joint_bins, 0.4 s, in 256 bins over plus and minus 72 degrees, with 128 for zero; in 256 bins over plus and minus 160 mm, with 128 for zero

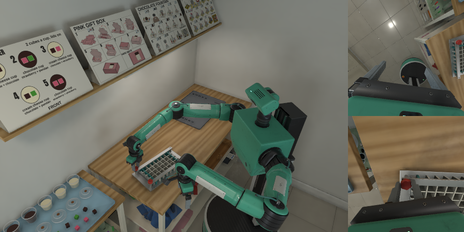R joints 91 21 -101 57 -84 80 -97, 766 -175 78, 1 0 -100, -73 -68 -1, 30. L joints 117 48 -100 96 -71 98 -132, 587 275 319, 0 0 -100, 0 -100 0, 110. Torso joints 565. Base. Camera 841 994 1329, -21 -78 -59, -97 25 2

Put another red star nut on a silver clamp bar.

128 127 127 127 129 128 208 1 128 128 128 128 128 128 128 255 128 128 128 128
